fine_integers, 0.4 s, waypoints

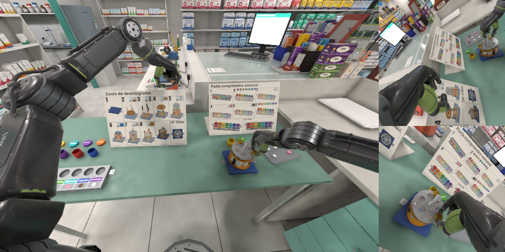R 497 -200 114, 0 0 -100, 97 26 0, 9, tips 14 29 124, 16 61 125, 7 45 69, -10 41 63, -22 40 56. L 604 200 321, 0 0 -100, -64 77 0, 16, tips 17 -25 107, 17 -69 108, 7 -44 74, -10 -41 66, -21 -39 60. Base. Camera 108 16 551, 74 14 -66, 19 -98 0
49702,-19971,11415,19117,24887,50,894,1374,2915,12429,1622,6147,12550,654,4469,6934,-985,4126,6263,-2169,4049,5612,60374,20005,32096,10745,-29478,59,1617,1715,-2495,10667,1706,-6872,10806,655,-4353,7371,-1022,-4059,6608,-2123,-3931,5961,0,0,0

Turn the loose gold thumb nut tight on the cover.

49652,-19942,11444,19123,24887,44,1560,1044,2511,12436,1976,6583,12567,653,4463,6898,-990,4125,6232,-2106,4055,5521,60354,20008,32114,10745,-29477,62,1644,1641,-2477,10686,1700,-6787,10809,657,-4380,7320,-1026,-4025,6568,-2084,-3938,5972,1,8,4
